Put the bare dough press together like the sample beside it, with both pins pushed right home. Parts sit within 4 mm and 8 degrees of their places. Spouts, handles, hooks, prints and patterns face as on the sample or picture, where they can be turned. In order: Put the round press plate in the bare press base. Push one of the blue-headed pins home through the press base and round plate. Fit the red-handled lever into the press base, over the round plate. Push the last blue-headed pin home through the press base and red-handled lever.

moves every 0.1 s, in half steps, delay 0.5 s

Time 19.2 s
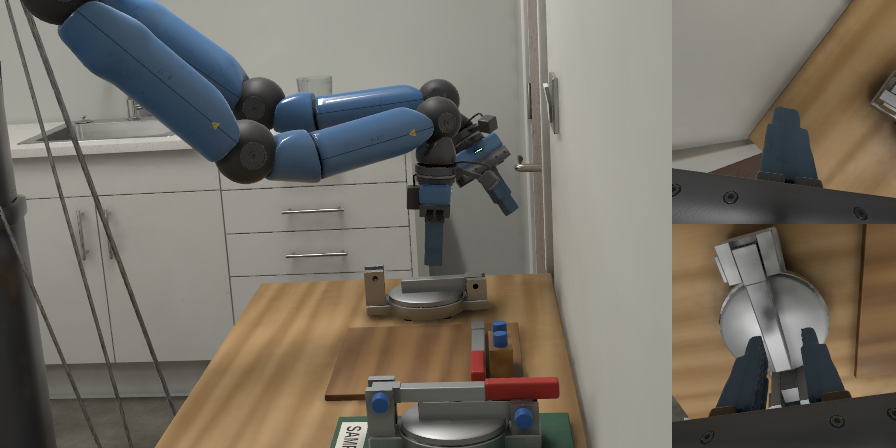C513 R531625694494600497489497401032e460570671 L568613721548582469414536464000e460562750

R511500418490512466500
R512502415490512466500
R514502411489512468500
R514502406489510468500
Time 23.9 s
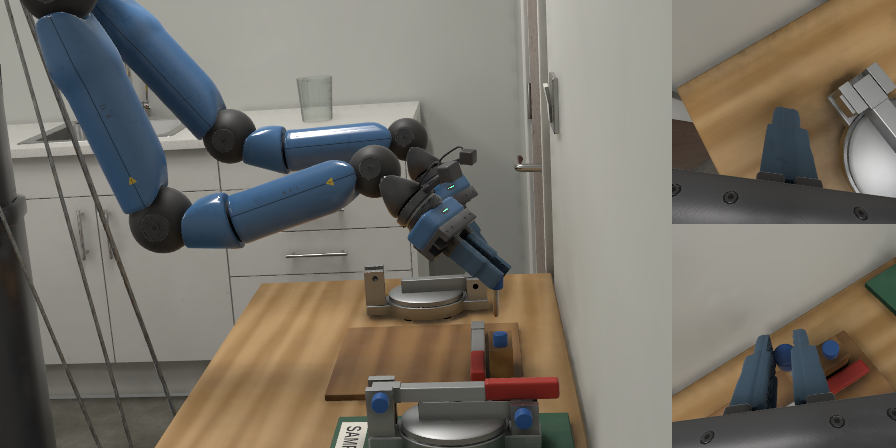C513 R549612622569564466449510414018e430589649 L552629718548582468430514430000e446575750

R500510532533510509500 L499514476
R499512534533510509500 L499510480500500500500
R500512539533510509500 L500504489
R498514542533508509500 L499500497
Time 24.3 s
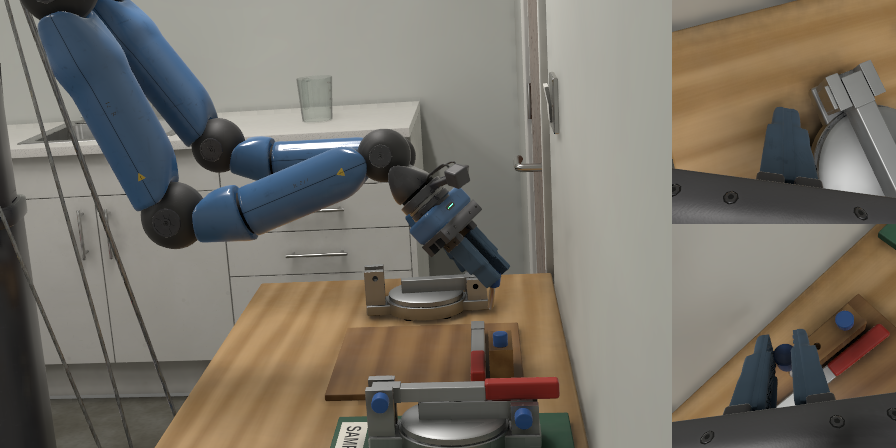C513 R549613626562576480442527424018e434587647 L547635715549581469444502417000e441579749

R498514544533508509500
R499516547533510509500
R500520549535510510500
R498522549535510510500
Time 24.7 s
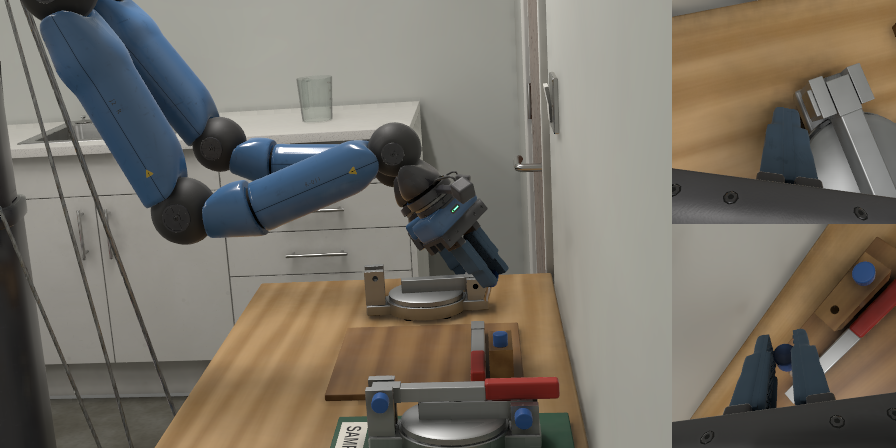C513 R549616634556583496434541437018e438586646 L547638710548582469446500416000e441578747

R498524549533510509500
R499524551533510509500
R499526551533510509500
R497528551533510509500
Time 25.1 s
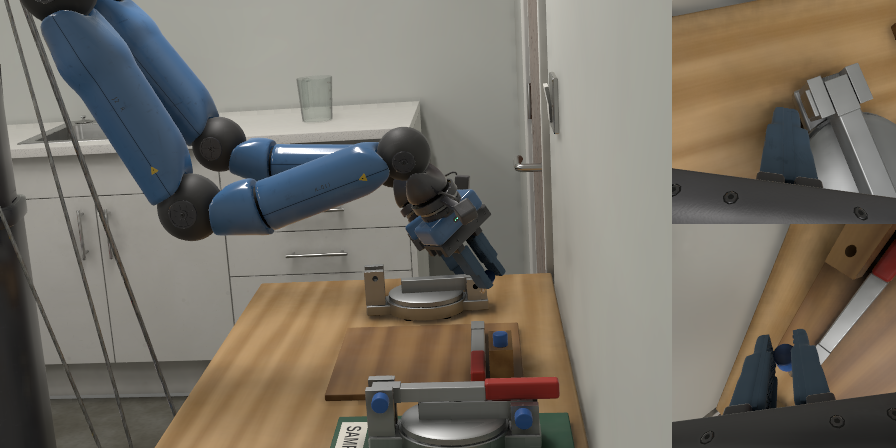C513 R548619644550586513427550454018e441584646 L547638710549582469446500416000e441578747

R497530551533512509500
R497532551533512509500
R497534551531510508500
R496534548529508507500
